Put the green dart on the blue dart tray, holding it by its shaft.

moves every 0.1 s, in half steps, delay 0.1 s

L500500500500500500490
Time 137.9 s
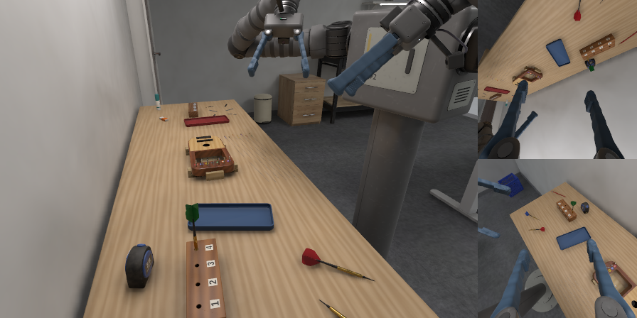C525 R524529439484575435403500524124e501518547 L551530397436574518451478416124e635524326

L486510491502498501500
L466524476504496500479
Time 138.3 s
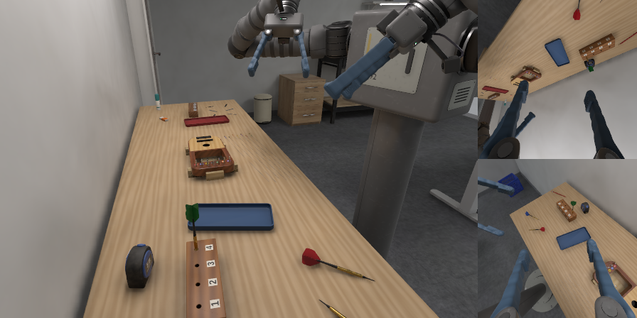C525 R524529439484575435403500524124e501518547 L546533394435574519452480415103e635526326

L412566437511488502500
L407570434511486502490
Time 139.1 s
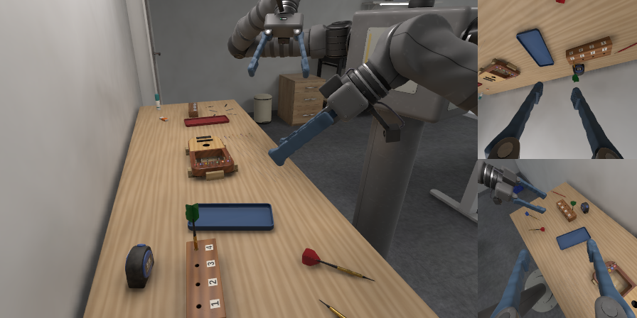C525 R524529439484575435403500524124e501518547 L515557373431570519465490407063e631543331

L406584446511486502500
L409586450510486504500
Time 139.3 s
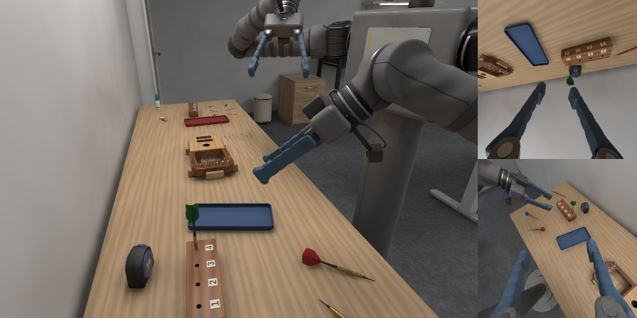C525 R524529439484575435403500524124e501518547 L507564368430569519468494405052e628547333

L415586458510488504500
L423584468510488504500
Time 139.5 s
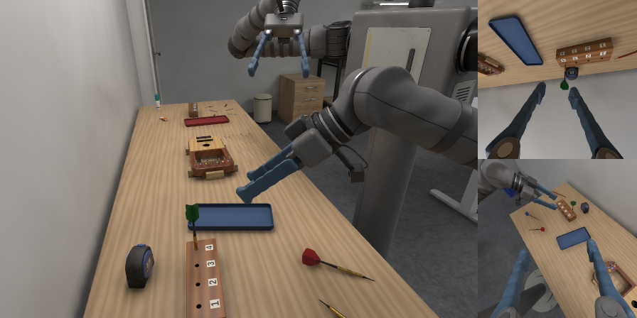C525 R524529439484575435403500524124e501518547 L500571364429568519471496404052e624551336

L440572479508490503500
L457554489
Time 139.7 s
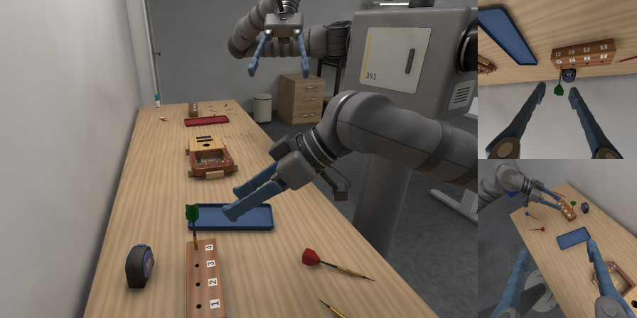C525 R524529439484575435403500524124e501518547 L494578362428567519474499403052e621555339

L476534497503494502500
hold
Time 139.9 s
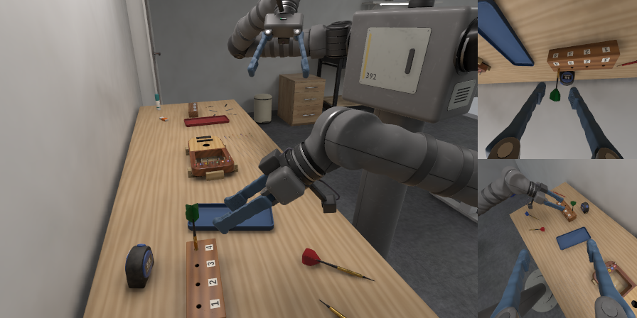C525 R524529439484575435403500524124e501518547 L492582362428567518475500403052e619557341

hold
hold
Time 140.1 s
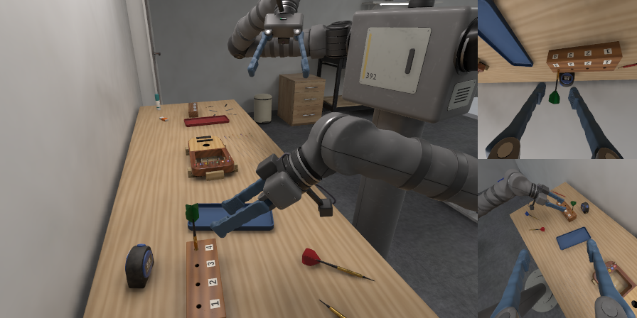C525 R524529439484575435403500524124e501518547 L491583362427566518476500403052e619557341

hold
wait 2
L478514505e479510515
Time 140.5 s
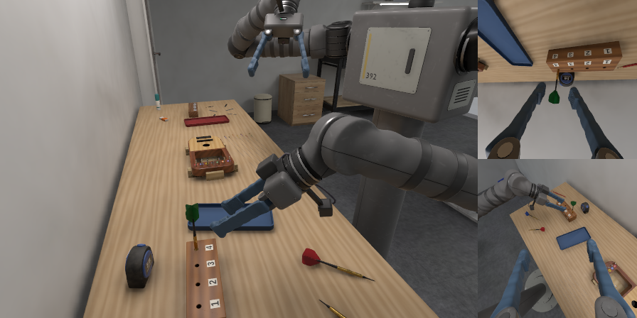C525 R524529439484575435403500524124e501518547 L491582362427566518477500403052e619557341

L458530511500500500485e460516527
L440544517e446520537
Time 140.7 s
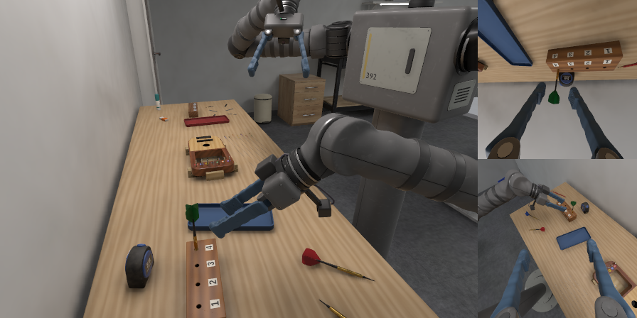C525 R524529439484575435403500524124e501518547 L488584363427566518476500403052e617559343

L437548517500500500469
L445544513
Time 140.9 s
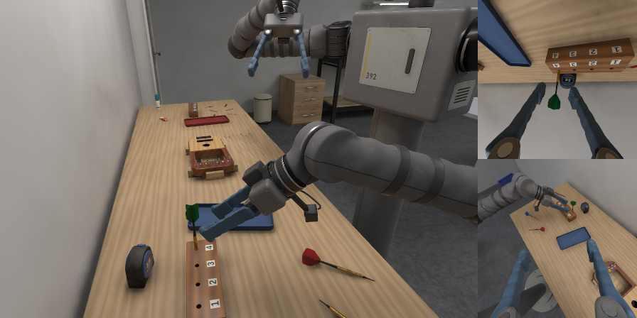C525 R524529439484575435403500524124e501518547 L483588364428567518476501403051e612560346

L453538511
L467528508
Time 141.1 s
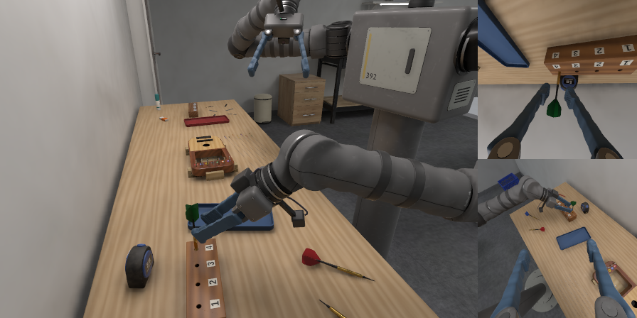C525 R524529439484575435403500524124e501518547 L479592365428567518476501403021e608561349

L478518505
L489510503
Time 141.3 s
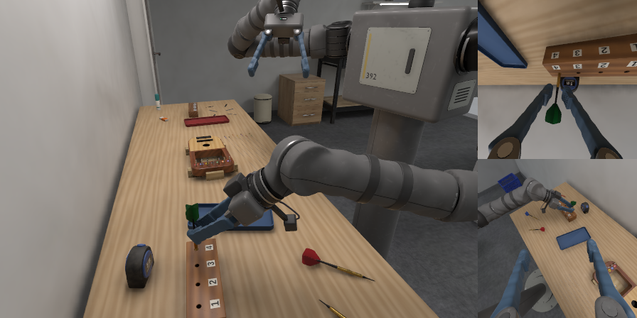C525 R524529439484575435403500524124e501518547 L476594366428567518476501403021e606561350

hold
hold
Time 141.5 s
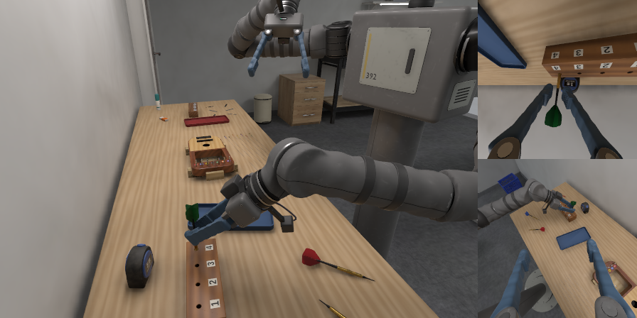C525 R524529439484575435403500524124e501518547 L476594366427566518476500403021e606562351

L500502500500500500479
hold
L500500500
hold
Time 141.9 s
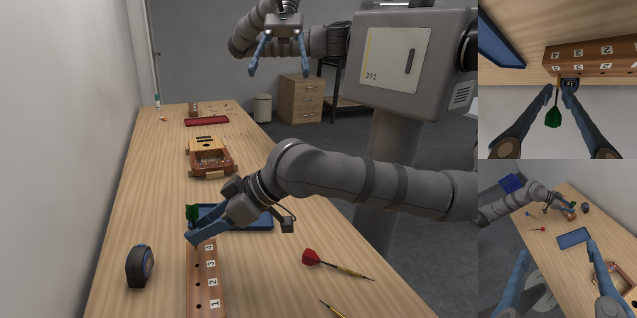C525 R524529439484575435403500524124e501518547 L476595366427566518476500403021e606562351

hold
hold
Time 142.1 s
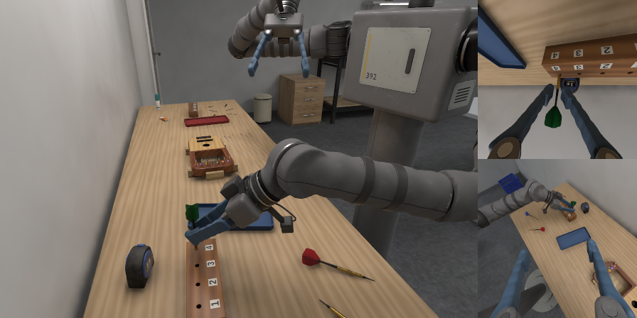C525 R524529439484575435403500524124e501518547 L476594366427566518476500403004e606562351

hold
hold
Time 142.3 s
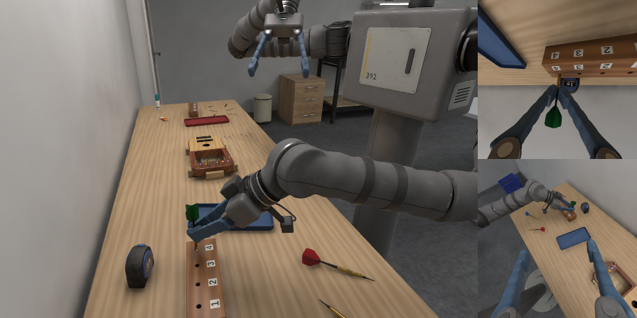C525 R524529439484575435403500524124e501518547 L476594366427566518476500403003e606562351

L500484500
L500466500
L500442500
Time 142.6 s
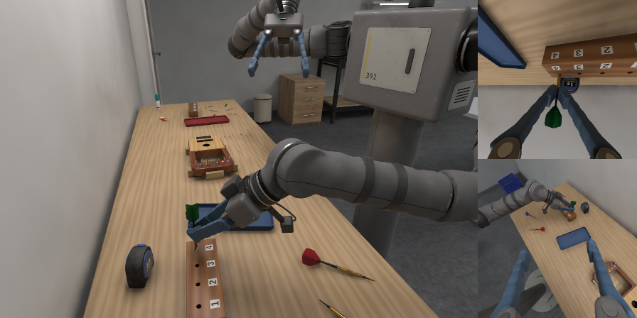C525 R524529439484575435403500524124e501518547 L476593366427566518476500403003e606561350

L500430500497502501500
L503426507492508502500
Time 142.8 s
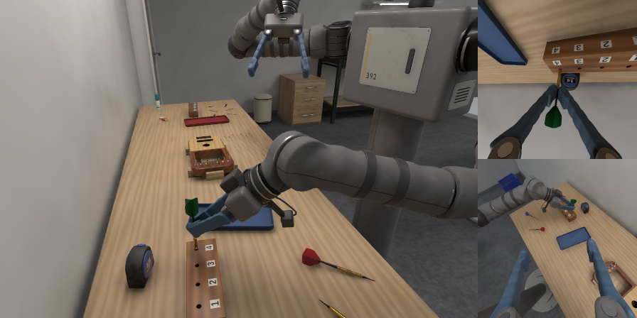C525 R524529439484575435403500524124e501518547 L476588366427566518476500403003e605558349

L506434513483516504500
L510450525471526505500
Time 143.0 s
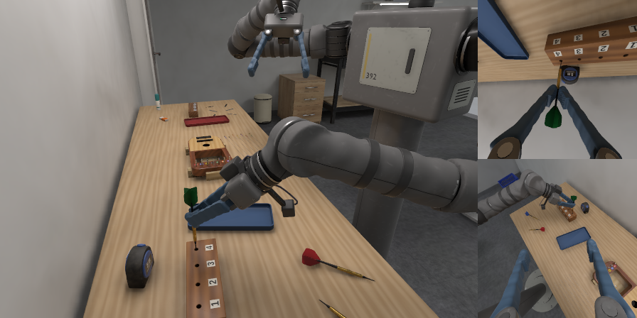C525 R524529439484575435403500524124e501518547 L476582366427566518474498403003e605555347

L513466532460536508500
L518480539449544510500
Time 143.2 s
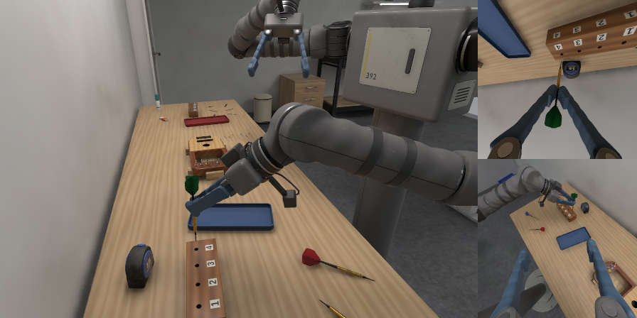C525 R524529439484575435403500524124e501518547 L477578368427567517467489406003e605552345

L519492545443550511500
L521502546440554512500
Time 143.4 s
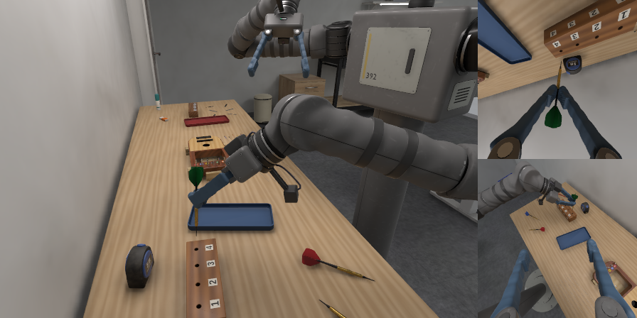C525 R524529439484575435403500524124e501518547 L478576372427567517456474414003e606550344

L521508546439556511500
L521512546439558511500
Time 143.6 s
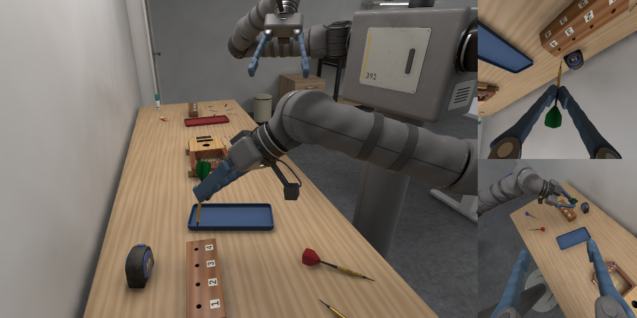C525 R524529439484575435403500524124e501518547 L480577376428567516445458428003e606548343

L521516546438556508500
L520520543438556508500
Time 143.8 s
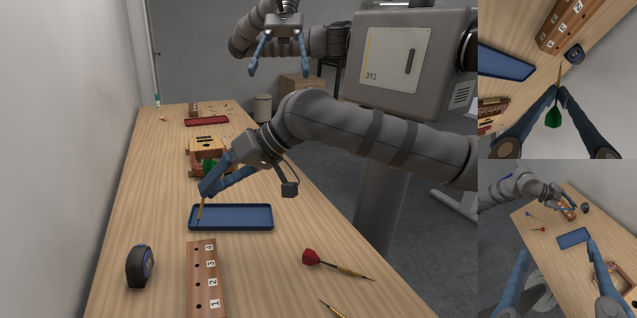C525 R524529439484575435403500524124e501518547 L482578379428568516436444447003e607546341

L519522545438558508500
L518524542439558507500
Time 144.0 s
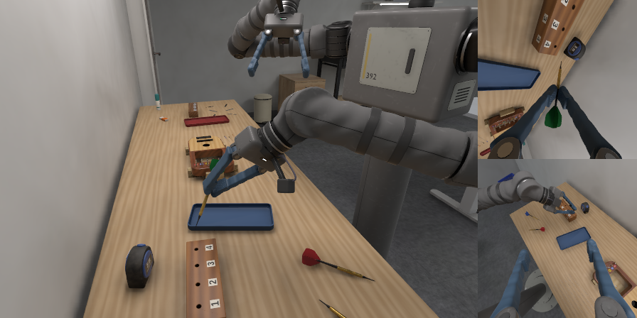C525 R524529439484575435403500524124e501518547 L483579383429568515431435469003e606544341

L518526542439558507500
L519526541439558504500
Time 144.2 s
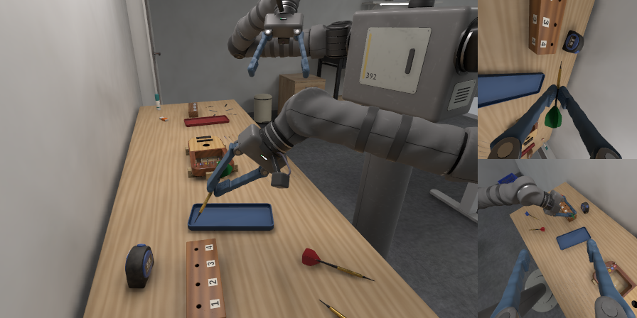C525 R524529439484575435403500524124e501518547 L485581387430569514429430494003e605542340

L519528541439558504500
L519530541440560502500
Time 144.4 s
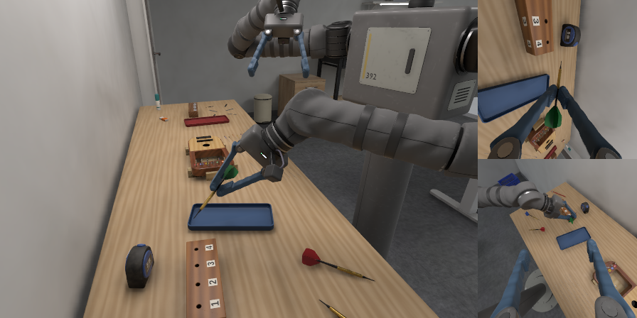C525 R524529439484575435403500524124e501518547 L487584390431571513432429519003e604539340

L518532539441560503500
L517532537441562503500e478474505
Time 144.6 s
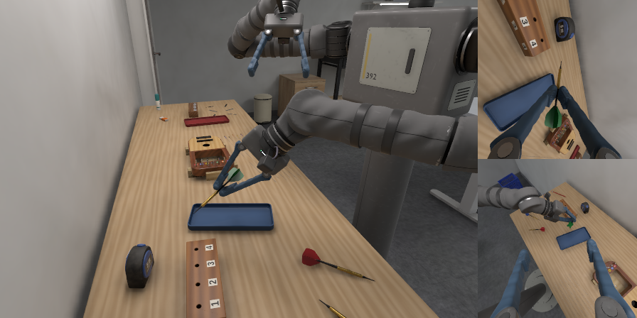C525 R524529439484575435403500524124e501518547 L488586394432572512438434542003e602536340

L517534537442562502500
L518536535442562502500
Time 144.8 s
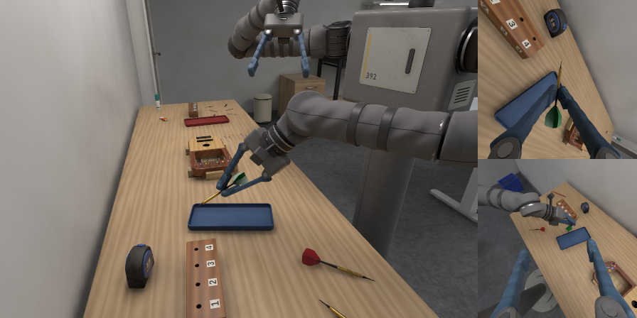C525 R524529439484575435403500524124e501518547 L490589397433574512448443563003e601534341

L516536534443562500500
L515538533443562500500
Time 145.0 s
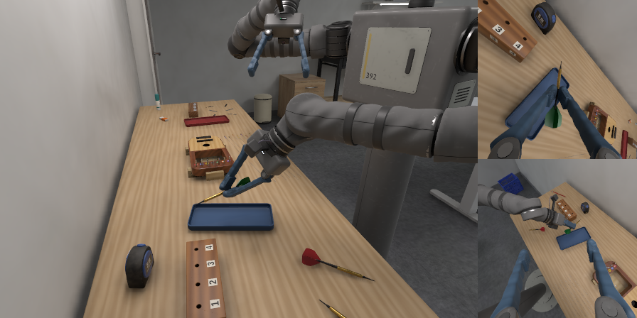C525 R524529439484575435403500524124e501518547 L491592400435575511462455580003e598531342

L514540530444562498500
L512540526447562498500
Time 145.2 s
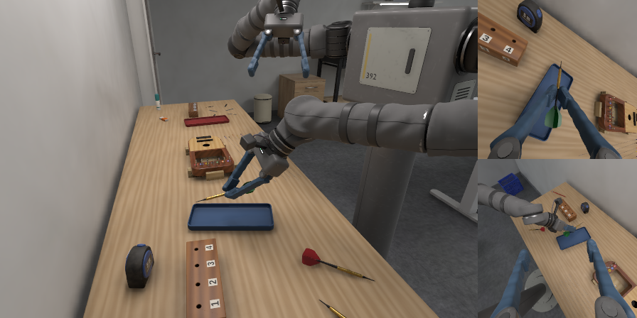C525 R524529439484575435403500524124e501518547 L492595402437577510477469592003e595528343

L512540522451558495500
L509534515462548497500
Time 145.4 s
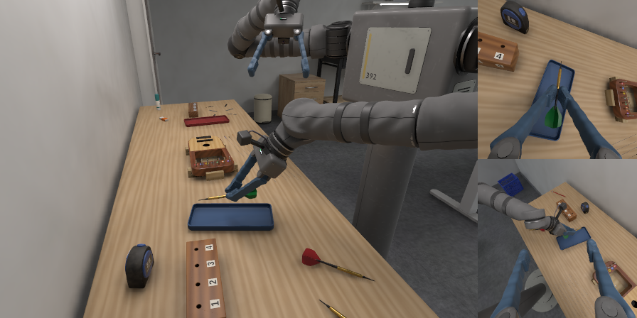C525 R524529439484575435403500524124e501518547 L493599405439579510495484599003e592525345

L505524510473534497500
L501514506485520498500
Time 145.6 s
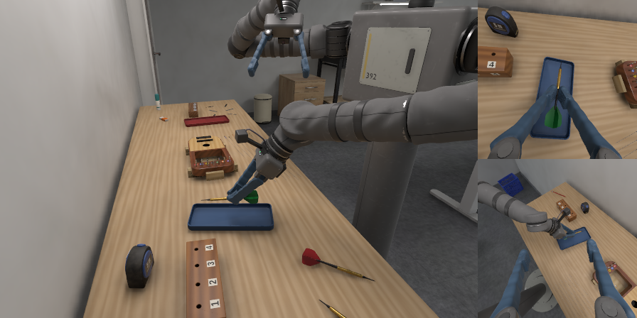C525 R524529439484575435403500524124e501518547 L494602406441580509509495600003e590523346

L502506501
hold
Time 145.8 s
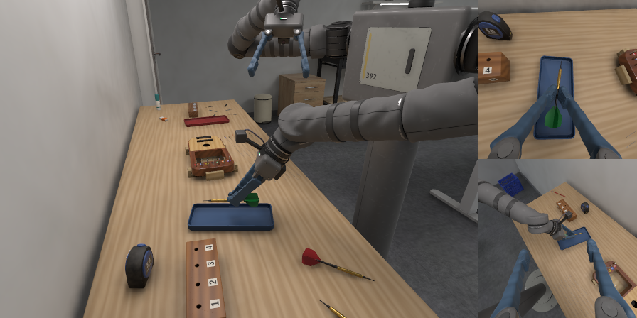C525 R524529439484575435403500524124e501518547 L494603406442581509514500599003e589522347

hold
hold
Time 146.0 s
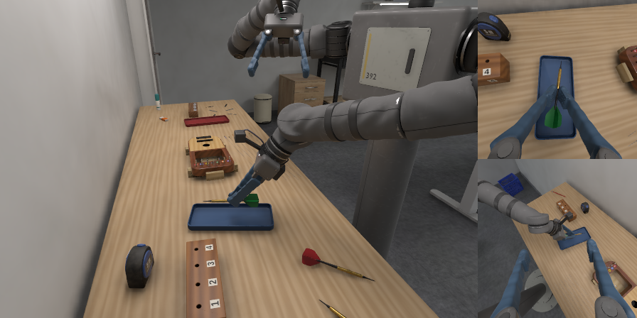C525 R524529439484575435403500524124e501518547 L494603406443581509515500599003e589522347

L500520500
L500538500
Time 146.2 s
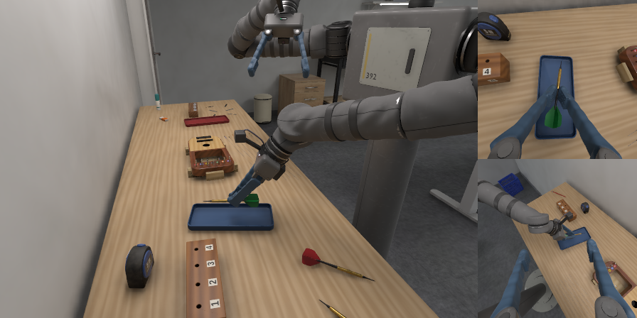C525 R524529439484575435403500524124e501518547 L494603406443581509515500599003e589523347

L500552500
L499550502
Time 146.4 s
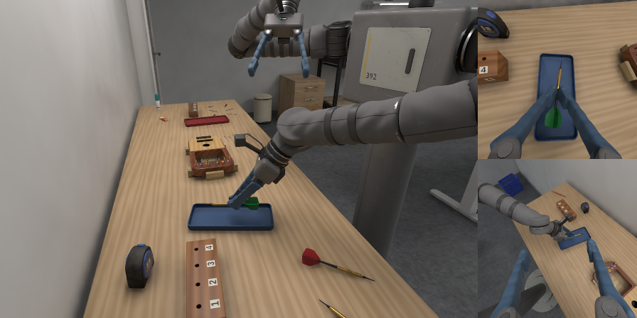C525 R524529439484575435403500524124e501518547 L494608406443582509515500599003e589525347

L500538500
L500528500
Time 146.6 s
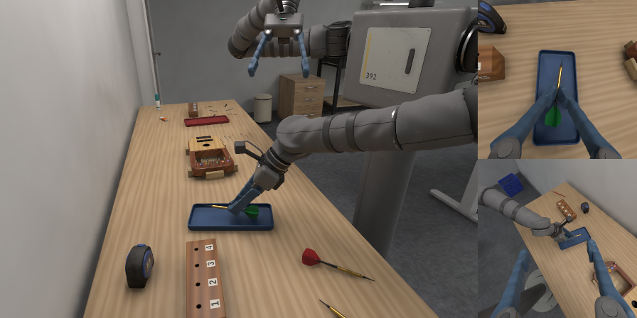C525 R524529439484575435403500524124e501518547 L494612407443582509515500599003e589528348

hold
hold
